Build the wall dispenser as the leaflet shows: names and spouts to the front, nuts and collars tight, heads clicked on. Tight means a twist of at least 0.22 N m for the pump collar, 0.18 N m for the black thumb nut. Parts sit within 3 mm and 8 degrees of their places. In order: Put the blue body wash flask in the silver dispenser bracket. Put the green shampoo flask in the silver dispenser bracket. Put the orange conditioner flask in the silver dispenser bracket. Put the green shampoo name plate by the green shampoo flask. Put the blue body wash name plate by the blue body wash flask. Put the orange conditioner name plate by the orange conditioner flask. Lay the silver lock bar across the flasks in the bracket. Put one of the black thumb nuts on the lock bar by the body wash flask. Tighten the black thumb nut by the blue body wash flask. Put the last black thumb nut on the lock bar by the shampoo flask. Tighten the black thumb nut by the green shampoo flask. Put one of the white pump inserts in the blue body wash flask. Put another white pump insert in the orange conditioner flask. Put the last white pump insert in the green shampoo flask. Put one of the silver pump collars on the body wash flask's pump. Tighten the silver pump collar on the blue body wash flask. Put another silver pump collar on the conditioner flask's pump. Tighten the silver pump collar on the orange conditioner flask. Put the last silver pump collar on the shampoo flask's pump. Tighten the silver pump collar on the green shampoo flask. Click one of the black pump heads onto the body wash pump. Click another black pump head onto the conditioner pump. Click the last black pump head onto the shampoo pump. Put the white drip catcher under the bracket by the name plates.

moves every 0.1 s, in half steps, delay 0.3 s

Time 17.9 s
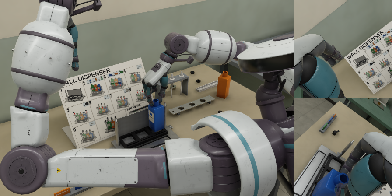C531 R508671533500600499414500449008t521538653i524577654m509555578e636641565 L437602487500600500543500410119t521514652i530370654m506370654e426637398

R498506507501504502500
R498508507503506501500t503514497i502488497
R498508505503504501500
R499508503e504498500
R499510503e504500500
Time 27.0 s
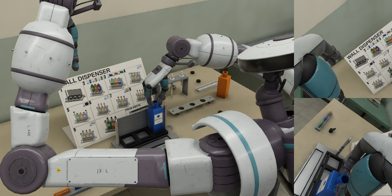C531 R508674533498600499411498454008t522537653i524575655m509556579e638646565 L437602487500600500543500410119t521514652i530370654m506370654e426637398

hold
hold
hold
R500492500
R500484500
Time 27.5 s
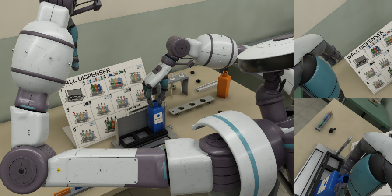C531 R508674533498600499411498454007t522538653i524575654m509556579e638645565 L437602487500600500543500410119t521514652i530370654m506370654e426637398

R500486500
hold
hold
hold
R502504499501500502500
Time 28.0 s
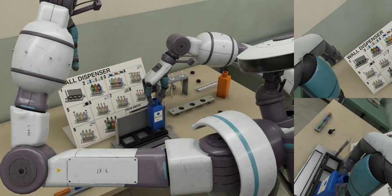C531 R508672533498600499411498454007t522538653i524575654m509556579e637644565 L437602487500600500543500410119t521514652i530370654m506370654e426637398

R503508497503498503500
R502510495504498505500
R501510497
R502512499
R500512500
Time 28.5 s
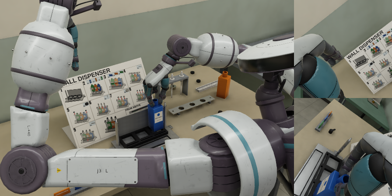C531 R508673533496600501412497453007t522538653i524575654m509556579e639646565 L437602487500600500543500410119t521514652i530370654m506370654e426637398

R500512500
R500512500
R500512500
R500508500
R500504500
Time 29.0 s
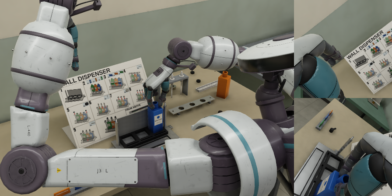C531 R508676533495600501412496453007t522538653i524575654m509556579e639648565 L437602487500600500543500410119t521514652i530370654m506370654e426637398

R500502500
hold
hold
hold
Li498500500m500515500
Li495500500m500548488
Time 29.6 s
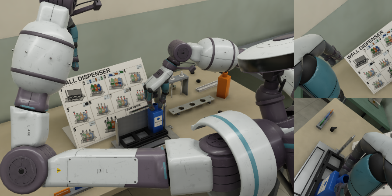C531 R508678533495600501412496453007t522538653i524575654m509556579e639648565 L437602487500600500543500410119t521514652i530370654m506370654e426637398

Li493500499m502569459
Li494500499m503555442
Lm503526454
hold
Lm500501494
hold
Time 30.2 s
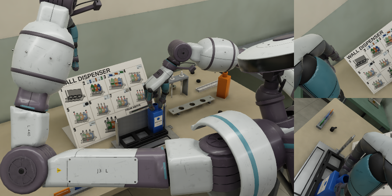C531 R508678533495600501412496453007t522538653i524575654m509556579e639648565 L437602487500600500544500410086t521514652i522371653m508445599e426637398

Rt500510498i501489497 L501500502t500499500i500507502
Rt500504499i500495499 L502500516500502500500t500496501i500512502e500492506
Rt501500500i500501500 L501500536t500493501i500514501e501480513
Rt501500500 L502500561500504500500t500491501i500512500e501468519
Rt500499500i500501500 L505500586500508500500t500489500i500510500e501462525
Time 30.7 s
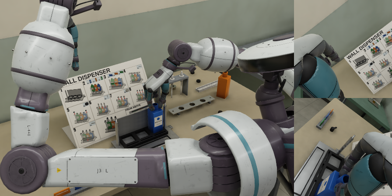C531 R508678533495600501412497453008t522537653i524575655m509556579e639648565 L437602488500600500543500410080t522512652i522377654m508446593e426637399

Re500498500 L506498605502510499500t500489500i500510500e504454539
Rt500498500i500502500 L506498617503510501500t500489500i500510500e507466568
Rt500494500i499508500m500500502 L506500622503510501500t500490500i500511500e511484590
Rt500491500i499512500m500499506e500492500 L507502626503510501500t500489500i500511500e514490598
R501484502t499492500m500500507 L506500624503510501500t500489500i500510500e521488599
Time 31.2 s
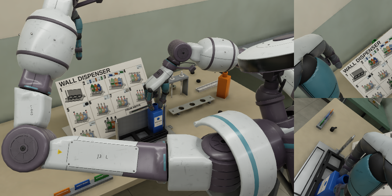C531 R508678533496600501412497453011t522535653i524577655m509556579e639648565 L438602511500600499537499407055t522496653i522396654m508446593e426627410

R503464501t499496500i499505500m499500507 L508502621503510501500t500489500i500504500e525488593
R524450512498506507500m499500507 L508512621503510501500t500489500i500504500
R550442530498516518500m500499506 L507520619503510501500t500501500i500502500
R581456549497526525500m500500503 L508550610503510501500t500497499i501508499m500500498
R599462563494532530500m500500502 L511568601503512503500t500499500i500501500m500500499
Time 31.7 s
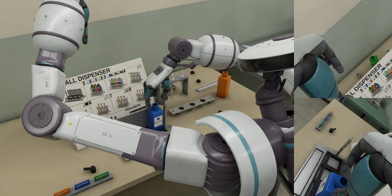C531 R509671534494600501411495455025t521526653i522589655m508555588e642644565 L439602544501600499528499404032t522479653i522408654m508446593e432623437

R607478566491532533500e673532460 L507588585503512501500t500495500
R608492566489532534500e674534445 L502598572503510501500t500500501i500498500m500500501e510546526
R601502562488528530500m500500501e656530437 L499606565503510501500t500493499i500506499m500500499e509556524
R589502554488524526500e631518435 L503606563503510501500t500498500i500499500m500500501
R567506541490518519500 L503610563502510499500t500495499i500502500m500499500
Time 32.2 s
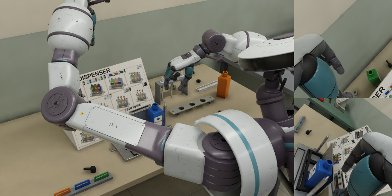C531 R534662549467594501407468481025t521526653i522589655m508554592e683650557 L441622570500600499518499402028t522477653i522411654m509446592e438631451

R546504530492512514500 L503608563502510499500t500501501i500496501m500500501
R523504515495506508500 L500608562502510499500
R507502506 L502606561501510502500i499498500
L501598553501508502500
L503586542502506499500e515532516
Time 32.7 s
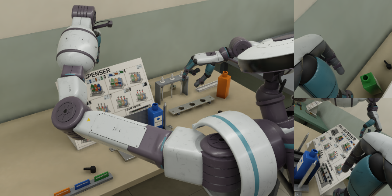C531 R549662559452587500413452498025t521526653i522589655m508554593e706654545 L442650587500600499508499400025t522474653i523410655m509446593e442645459

L501566525
L500546511503502501500
L501526502
L500510500
hold
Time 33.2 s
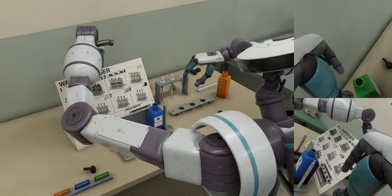C531 R549662559452587499413452498025t521526653i522589655m508554593e706654545 L442670596500600500503500400026t522474654i522410654m509446593e446653464

hold
L504504500500494500500
L509510501500486500500
L511518502500480500500
L516524503500476500500
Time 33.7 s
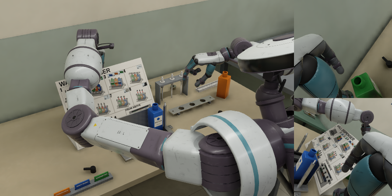C531 R549662559452587499413452498025t521526653i522589655m508554593e706654545 L442672596500600500505500400026t522474654i522410654m509446593e446654463

L516530503500476500500
L516532503500480500500
L512528504500486500500
L508524503
L503516501498498501500
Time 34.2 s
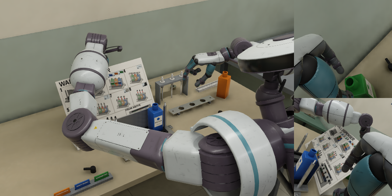C531 R549662559452587499413452498025t521526653i522589655m508554593e706654545 L446679597500600500524500403026t522474654i522410654m509446593e446658462

hold
hold
hold
Lt500497499i500501500
Lt500493499i501504500
Lt500494500
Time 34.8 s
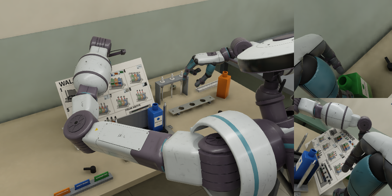C531 R549662559452587499413452498025t521526653i522589655m508554593e706654545 L447682597500600500527500404026t522474654i522410654m509446593e447659463

Li500504500
Lt500497500i500503500
Lt500496500i500503500
Lt499496500i500504501
Lt499496500i500503500
Lt500496500i501505500
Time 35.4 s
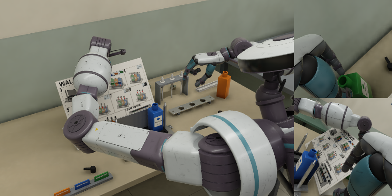C531 R549662559452587499413452498025t521526653i522589655m508554593e706654545 L447682597500600500527500404015t522466653i523415654m509446593e447659463

Lt500496500i501506500
Lt500496500
Lt500497499i500502499
Lt501491497i501507497m500500497
Lt502486496i502512496m500501496
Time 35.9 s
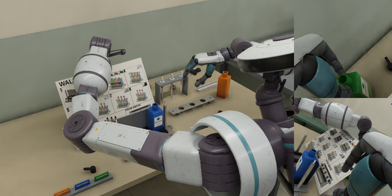C531 R549662559452587499413452498025t521526653i522589655m508554593e706654545 L447682597500600500527500404009t521463654i523421656m509446593e447659463

Li502513496
Lt501487496m500500496
Lm500500496
Lm500500496
Lm500500496
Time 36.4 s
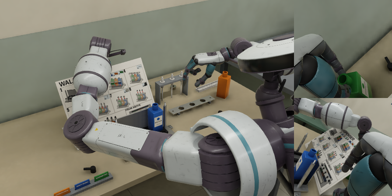C531 R549662559452587499413452498025t521526653i522589655m508554593e706654545 L447682597500600500527500404007t521461653i524421654m509447588e447660463

L500496500
L500486500m500500496
L500474500
L502470499t502487497m500499497
L502472499
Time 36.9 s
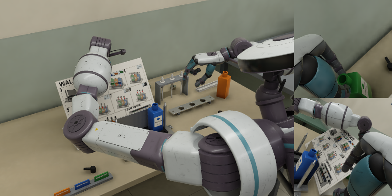C531 R549662559452587499413452498025t521526653i522589655m508554593e706654545 L447680597500600500527500404007t521461653i524421654m509446582e447659463

L500482500
Lm500499499
hold
hold
L500478500500504500500e497484499
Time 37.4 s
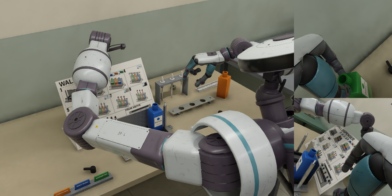C531 R549662559452587499413452498025t521526653i522589655m508554593e706654545 L447676597500600500527500404007t521461653i524421654m509445579e447657464

L500454500502508499500e497472503
L499424498502510499500
L501404497500514500500
L502384499500518500500
L502376499500520500500
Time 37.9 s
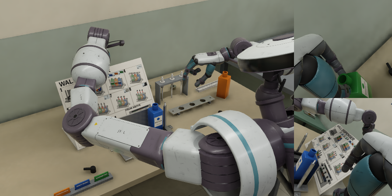C531 R549662559452587499413452498025t521526653i522589655m508554593e706653545 L447667597500600500523500403007t521461653i524421654m509444579e447652465

L502372499500520500500e515420528
L500372500500520500500
L499370498500520500500
L502374495500522500500
L509378479500524500500
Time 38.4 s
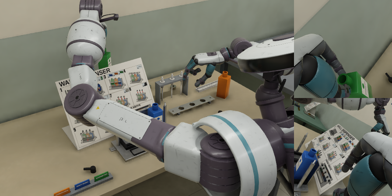C531 R549662559452587499413452498025t521526653i522589655m508554593e706654545 L447630597500600500503500400007t521461653i524421654m509444579e450633472

L518390457500524500500
L527420425500524500500e480474469
L534454399500524500500e453504445
L537482383500522500500
L542496379497522499500
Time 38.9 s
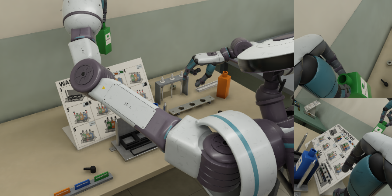C531 R549662559451587499413451498025t521526653i522589655m508554593e706654545 L452603585500600501481501402007t521461653i524421654m509444579e454617474

L544504380497522499500
L545510382497522497500
L544526385497522497500e460548429
L542546390497522497500e462550427
L536570403497522497500e465560425
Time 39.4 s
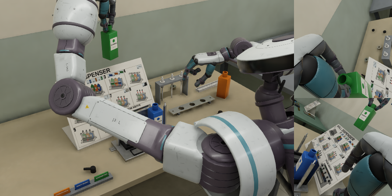C531 R549662559451587499413451498025t521526653i522589655m508554593e706654545 L463602557499600502463501407007t521461653i524421654m509444579e440628455

R500502500 L531594418495522498500e471574423
L528602427497522497500
L528608432497520497500
L526610432497520497500
L525608435497520497500
